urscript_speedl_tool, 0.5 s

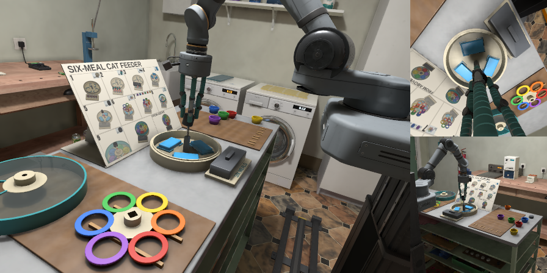R -18 259 778, 0 100 0, 90 0 -43, 37. Base. Camera 409, 5 39 92, 99 -13 0

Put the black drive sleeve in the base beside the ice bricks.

speedl(in_tool([0.001, 0.000, 0.087, 0.02, 0.00, 0.01]), a=5)
rq_move(199)
set_base([0.000, 0.000, 0.000])
